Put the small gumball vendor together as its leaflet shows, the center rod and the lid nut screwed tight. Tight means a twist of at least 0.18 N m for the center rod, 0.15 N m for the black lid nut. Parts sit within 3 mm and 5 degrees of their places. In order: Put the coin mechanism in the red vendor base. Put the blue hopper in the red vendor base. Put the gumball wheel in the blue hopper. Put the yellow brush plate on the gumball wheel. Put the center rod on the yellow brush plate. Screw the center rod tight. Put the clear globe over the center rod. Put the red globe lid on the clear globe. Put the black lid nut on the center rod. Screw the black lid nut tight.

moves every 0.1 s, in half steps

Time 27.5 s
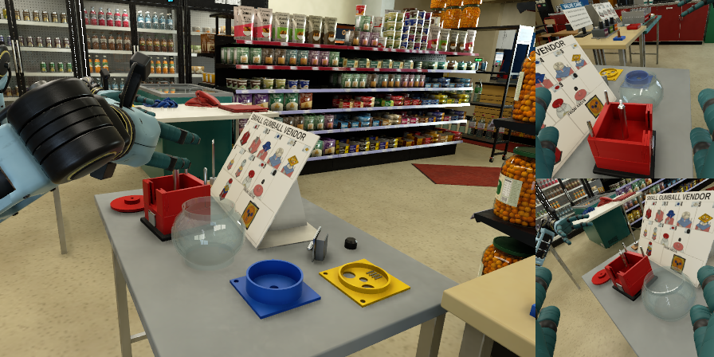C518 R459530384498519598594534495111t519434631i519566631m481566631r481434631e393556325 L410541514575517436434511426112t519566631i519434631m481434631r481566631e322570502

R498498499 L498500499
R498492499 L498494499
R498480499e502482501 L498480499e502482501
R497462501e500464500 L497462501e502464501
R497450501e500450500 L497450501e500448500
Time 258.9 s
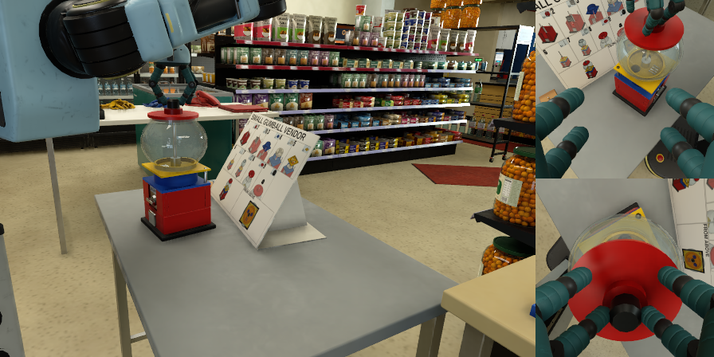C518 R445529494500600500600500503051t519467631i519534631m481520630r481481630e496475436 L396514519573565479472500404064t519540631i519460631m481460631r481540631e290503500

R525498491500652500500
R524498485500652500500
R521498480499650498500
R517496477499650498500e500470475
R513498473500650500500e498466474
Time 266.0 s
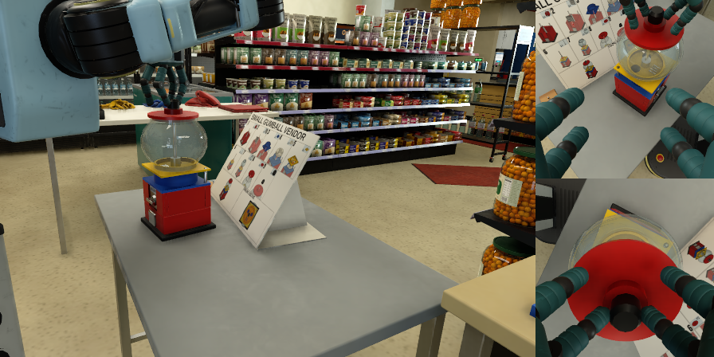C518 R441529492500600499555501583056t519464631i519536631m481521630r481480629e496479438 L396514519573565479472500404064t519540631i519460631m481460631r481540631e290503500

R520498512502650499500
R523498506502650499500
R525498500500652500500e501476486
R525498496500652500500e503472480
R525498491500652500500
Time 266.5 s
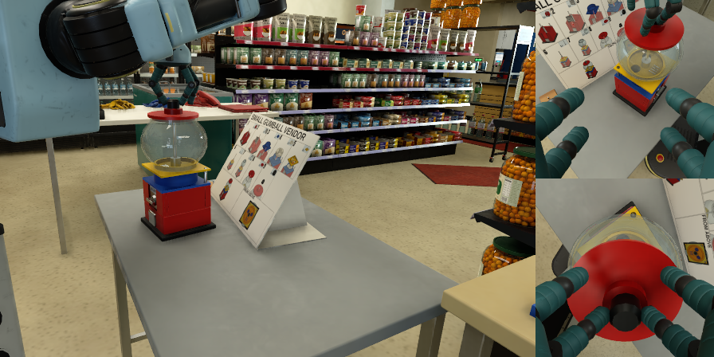C518 R446529494500600500600500492056t519464631i519536631m481521630r481480629e496474435 L396514519573565479472500404064t519540631i519460631m481460631r481540631e290503500

R524498485500650500500
R521498480500650500500
R516498475500650500500e502472474
R513498473500650500500e499468473
R507498471500650500500e496466475
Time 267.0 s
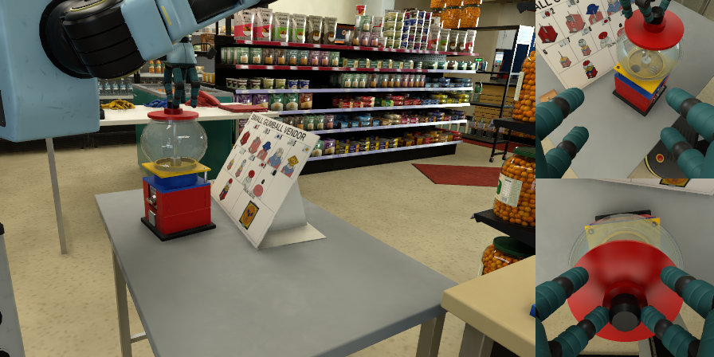C518 R450530491500600501541501409056t519464631i519536631m481520629r481480629e497469430 L396514519573565479472500404064t519540631i519460631m481460631r481540631e289503500

R502498470498650501500e494466476
R496498471498650501500
R492498472498650501500
R486498473498650501500
R482498478498652501500e474458489
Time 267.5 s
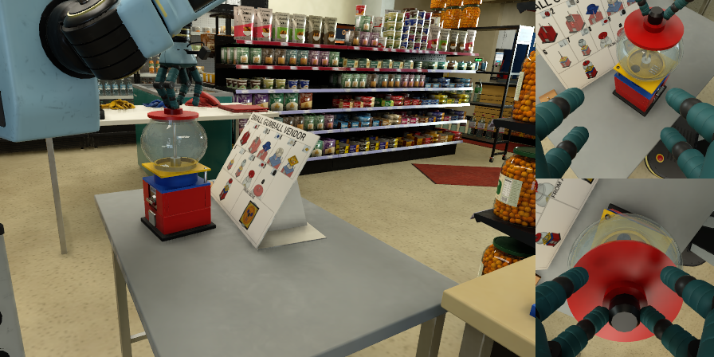C518 R450530486500600501440500420056t519464631i519536631m481520629r481479629e495462425 L396514519573565479472500404064t519540631i519460631m481460631r481540631e289503500

R477498483498652501500
R476498488498650501500
R476498492500650500500
R477498499500642500500
R484498499500604500500
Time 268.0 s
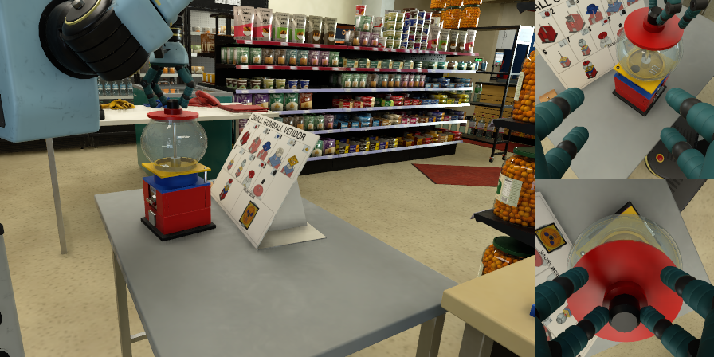C518 R445530484500600500401500513056t519464631i519536631m481520629r481479629e488453424 L396514519573565479472500404064t519540631i519460631m481460631r481540631e290503500

R491498500
R497498499501522502500
hold
R501498497
hold
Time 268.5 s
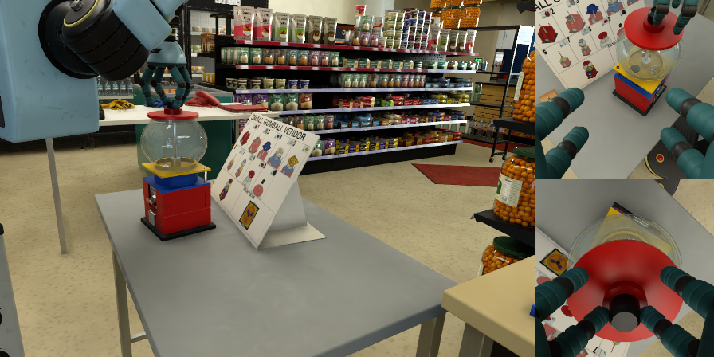C518 R444530484500600500407500537056t519464631i519536631m481520629r481479629e486451424 L396514519573565479472500404064t519540631i519460631m481460631r481540631e290503500

R504498495500474500500m500493498r500508498
R512498493500428500500m500501500r500501500
R520498494500386500500t500498500i500502500m500502500r500498500
R523500497500360500500t500495500i500505500m500504500r500496500e538540500
R521500505500352500500t500496500m500512500r500488500e535540506
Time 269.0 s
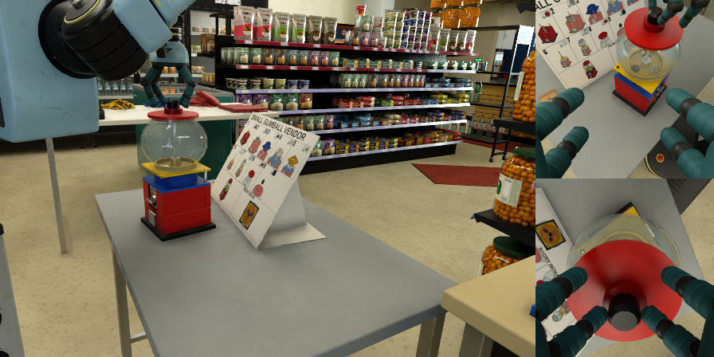C518 R446529484500600500401500488059t519462631i519538631m481522630r481477630e491455424 L396514519573565479472500404064t519540631i519460631m481460631r481540631e290503500

R515500512500350500500t500500501i500501500m500515501r500485501e527540513
R509500518502350499500t500502500i500499500r500488501e522540520
R503500519502350499500e515540524
R495500516502348499500e510536524
R490500512500348500500m500502500
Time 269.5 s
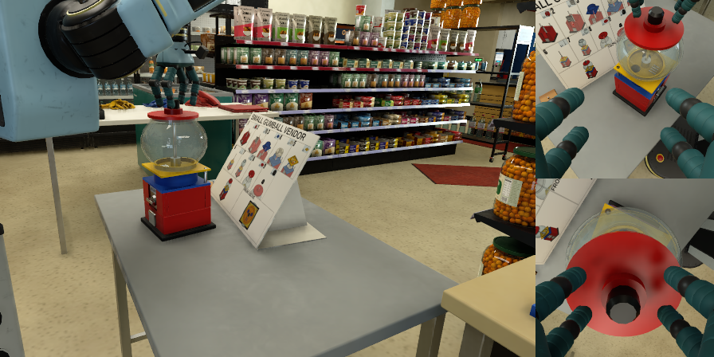C518 R448529488500600500463500407060t519462631i519539631m481537631r481463631e495463428 L396514519573565479472500404064t519540631i519460631m481460631r481540631e290503500

R488500507500348500500
R487500500500350500500r500499500
R486500494503350501500
R489500488503350501500e509528509
R494500485501350502500e512522501
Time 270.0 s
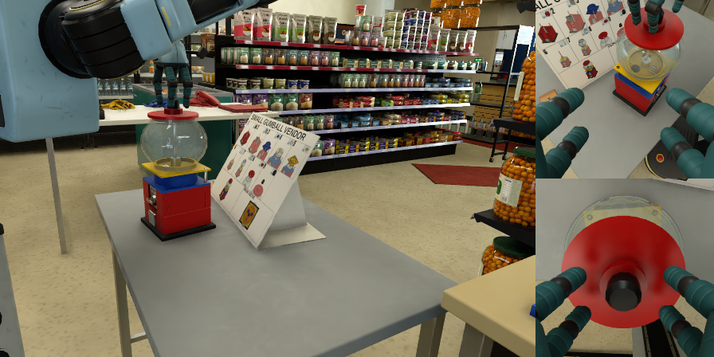C518 R445530488500600500563500423060t519462631i519539631m481538631r481462631e497470432 L396514519573565479472500404064t519540631i519460631m481460631r481540631e290503500

R500500482500350500500e512522498
R506500481500348500500
R512498480500348500500
R517498484500348500500
R522500491500350500500
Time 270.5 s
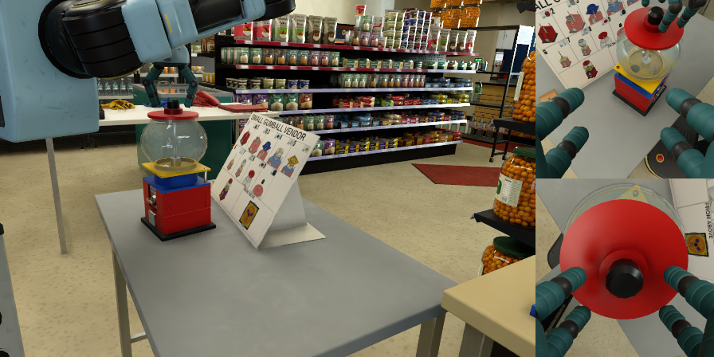C518 R446529485500600500598500518060t519462631i519539631m481538631r481462631e500476431 L396514519573565479472500404064t519540631i519460631m481460631r481540631e290503500

R522500500500350500500e513528495
R521500509500350500500e509524500
R516500514500350500500e504524507
R510500519500348500500e499522514
R504500520500348500500e496522518
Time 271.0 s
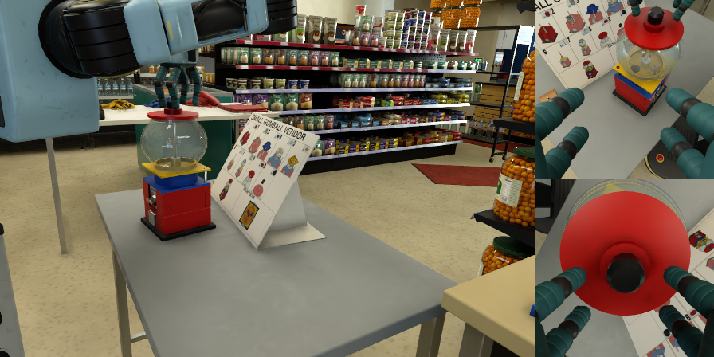C518 R450530487500600500532500595060t519462631i519539631m481538631r481462631e502481431 L396514519573565479472500404064t519540631i519460631m481460631r481540631e290503500

R498498522500348500500e492520523
R496500518502374499500e491516521
R496500509502420499500
hold
hold
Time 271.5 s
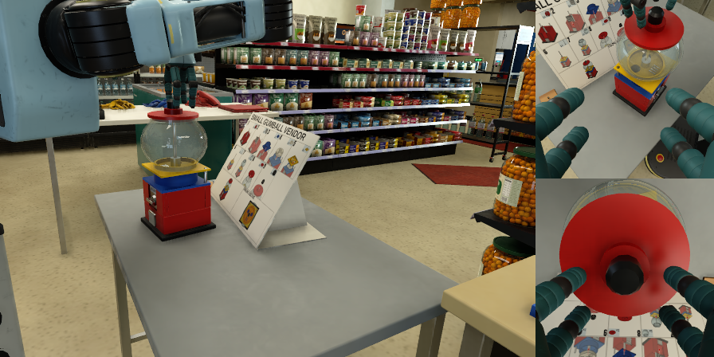C518 R450530491500600500457500590060t519462631i519539631m481538631r481462631e501484434 L396514519573565479472500404064t519540631i519460631m481460631r481540631e290503500

R501498497
hold
Rt500505500i500495499m500495500r500505500
Ri500495499
Rt500505500i500495500m500495500r500505500
